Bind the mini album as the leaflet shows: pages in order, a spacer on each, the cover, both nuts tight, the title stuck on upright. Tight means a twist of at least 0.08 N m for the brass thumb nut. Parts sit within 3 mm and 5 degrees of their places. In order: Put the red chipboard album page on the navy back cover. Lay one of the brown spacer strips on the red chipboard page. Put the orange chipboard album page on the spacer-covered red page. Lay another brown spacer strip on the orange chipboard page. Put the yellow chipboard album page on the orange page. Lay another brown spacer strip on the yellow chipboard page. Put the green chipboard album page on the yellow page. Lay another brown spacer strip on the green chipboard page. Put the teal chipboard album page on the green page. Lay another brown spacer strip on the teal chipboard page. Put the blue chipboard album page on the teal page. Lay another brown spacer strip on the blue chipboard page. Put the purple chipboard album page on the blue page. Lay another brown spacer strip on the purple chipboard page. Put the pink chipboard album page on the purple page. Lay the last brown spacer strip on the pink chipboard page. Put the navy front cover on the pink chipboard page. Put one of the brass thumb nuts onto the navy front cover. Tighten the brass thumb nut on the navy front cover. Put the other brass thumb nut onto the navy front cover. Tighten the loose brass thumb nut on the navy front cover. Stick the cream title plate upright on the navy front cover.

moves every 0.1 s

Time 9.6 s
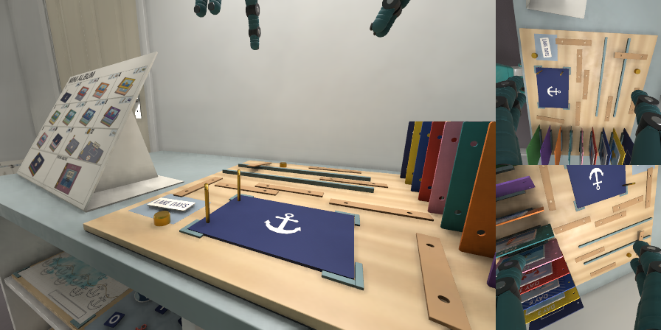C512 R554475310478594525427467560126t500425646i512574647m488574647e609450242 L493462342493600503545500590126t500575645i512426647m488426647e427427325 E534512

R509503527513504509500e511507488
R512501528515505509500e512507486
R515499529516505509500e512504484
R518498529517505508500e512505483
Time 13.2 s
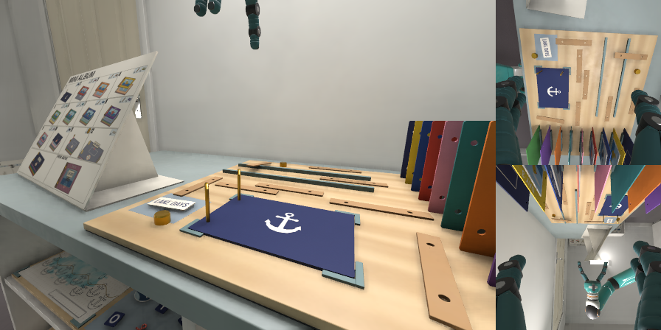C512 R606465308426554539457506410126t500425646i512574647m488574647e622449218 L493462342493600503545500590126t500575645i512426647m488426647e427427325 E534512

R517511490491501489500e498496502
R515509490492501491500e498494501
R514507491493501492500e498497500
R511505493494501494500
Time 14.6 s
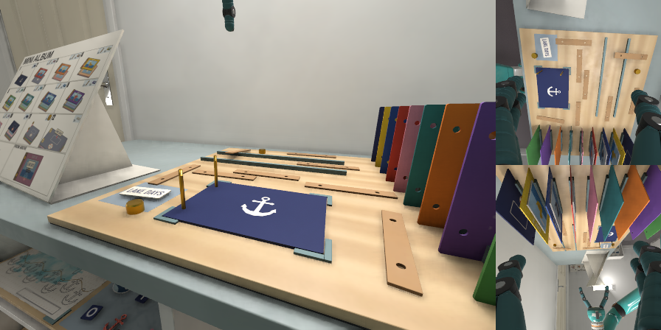C517 R603468317433571523468500405126t500425646i512574647m488574647e620445235 L478460340492600502533500595126t500575645i512426647m488426647e415425315 E527517

E432541
hold
hold
hold
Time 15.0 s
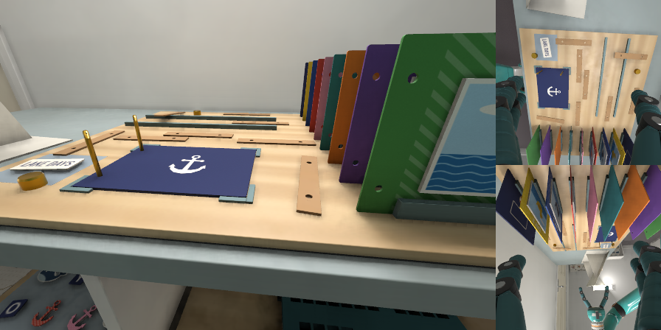C525 R579464339429571507490500400126t500425646i512574647m488574647e615441263 L452457333492600500510500599126t500575645i512426647m488426647e396422294 E514525

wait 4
Lt500501500i500499500m500499500
Lt500507496i500493497m500493497
Lt500516490i500483491m500483491
Lt500522484i500477485m500477485
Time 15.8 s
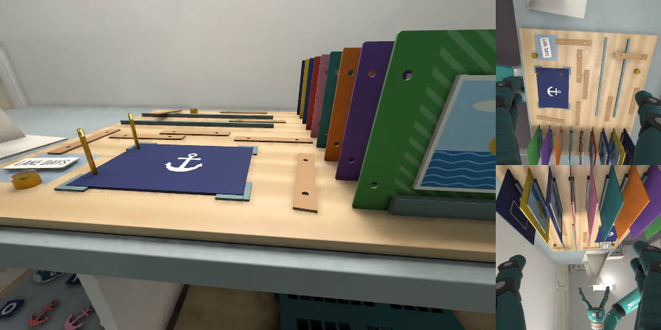C525 R578464339429571506491500400126t500425646i512574647m488574647e615441264 L452456333492600500509500600126t500582642i512419643m488419643e396422293 E513525

Lt500520484i500479485m500479485
hold
hold
hold
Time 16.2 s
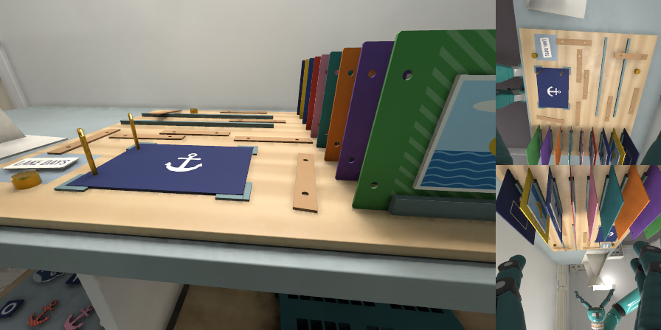C525 R578464339429571506491500400126t500425646i512574647m488574647e615441264 L452456333492600500509500600126t500602626i512398629m488398629e396422293 E513525

hold
R500511500t500507500i500494500m500493500 L499500501t500493506i500508505m500508505
R500523500t500512500i500488500m500488500 L498500502t500488510i500513508m500513508
R501538500t500511500i500489500m500489500 L498500502t500488510i500513508m500513508
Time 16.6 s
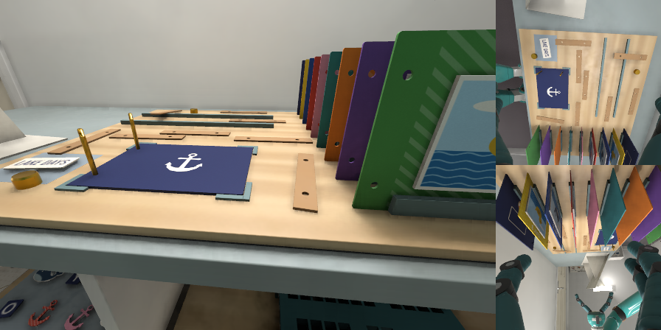C525 R578471339429571506491500400113t500434646i512564647m488564647e616443263 L451456333492600500509500600126t500594633i512407635m488407635e396422293 E513525

R500545500t500509499i500490499m500490499 L498500502t500487510i500511508m500511508
R500541500t500507500i500489500m500489500 Lt500494504i500506504m500506504
R500529500t500506500i500489500m500489500 Lt500494504i500506504m500506504
R500515499t500506500i500488500m500488500 Li500503502m500503502
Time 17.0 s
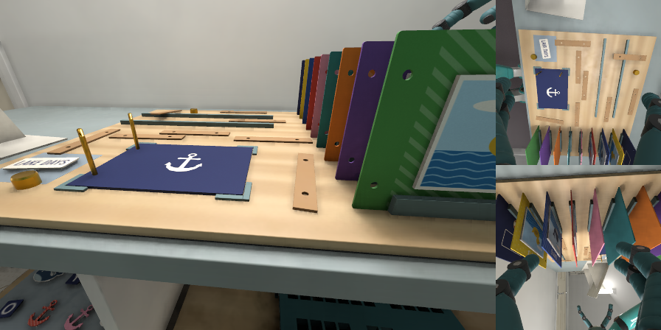C525 R578486339429571506491500400091t500443646i512552647m488551647e619450262 L451456333492600500509500600126t500585640i512416641m488416641e396422293 E513525

Rt500506500i500489500m500489500 Lt500490505i500508504m500508504
R501500500t500507500i500489500m500488500 Lt500498501i500502501m500502501
Rt500508500i500488500m500488500 Lt500492503i500508503m500508503
Rt500509500i500488500m500488500 Lt500503499i500499500m500499500
